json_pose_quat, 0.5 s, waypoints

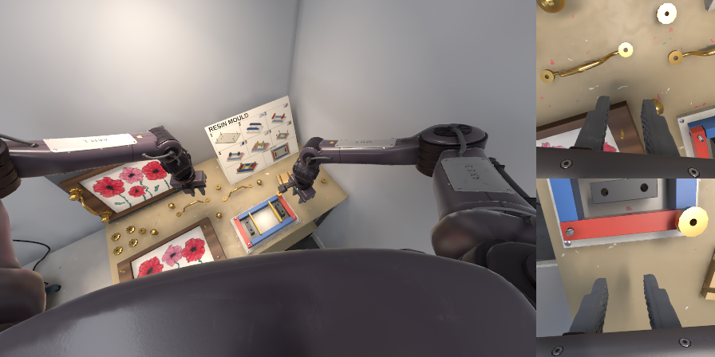R 435 -180 91, 0 0 -100, 92 39 0, 34. L 481 229 145, 0 1 -100, 0 -100 -1, 30. Base. Camera 125 -11 791, 51 -6 -86, -13 -99 0
{"right": {"position": [0.435, -0.180, 0.091], "rotation": [0.000, -0.554, -0.832, 0.001], "gripper": 0.034}, "left": {"position": [0.481, 0.229, 0.145], "rotation": [0.003, -1.000, 0.000, 0.002], "gripper": 0.030}, "base": [0.000, 0.000, 0.000]}

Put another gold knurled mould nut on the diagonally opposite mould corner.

{"right": {"position": [0.435, -0.179, 0.091], "rotation": [0.000, -0.554, -0.832, 0.002]}, "left": {"position": [0.482, 0.229, 0.144], "rotation": [0.002, -1.000, 0.000, 0.002]}, "base": [-0.004, -0.013, -0.115]}
